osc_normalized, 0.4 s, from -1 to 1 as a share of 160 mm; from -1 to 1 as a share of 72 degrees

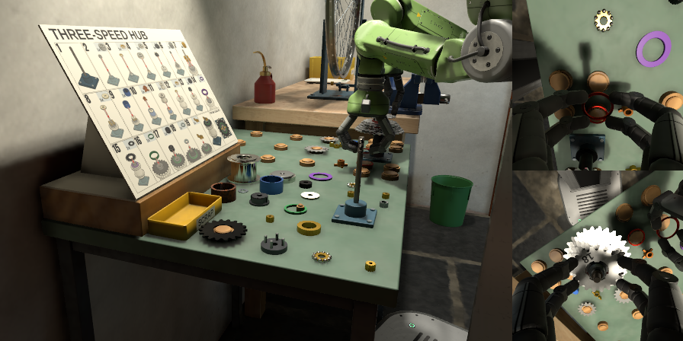R 257 0 930, 0 0 -100, 14 99 0, 53, tips 18 -34 146, 18 35 147, -18 35 147, -18 -36 147. L 220 142 850, 0 0 -100, 93 38 0, 24, tips 18 21 130, 18 -19 130, -18 -17 130, -18 18 130. Base. Camera -244 1046 1111, 64 -71 -30, -74 -67 1

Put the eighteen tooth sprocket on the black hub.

[0.001, -0.002, -0.047, 0.000, 0.000, 0.000, 0.39, 0.000, 0.000, 0.000, 0.000, 0.000, 0.000, 0.000, 0.000, 0.000, 0.000, 0.000, 0.000, 0.000, 0.000, 0.000, 0.000, 0.000, 0.000, 0.85, 0.000, 0.000, 0.000, 0.000, 0.000, 0.000, 0.000, 0.000, 0.000, 0.000, 0.000, 0.000, 0.000, 0.000, 0.000]
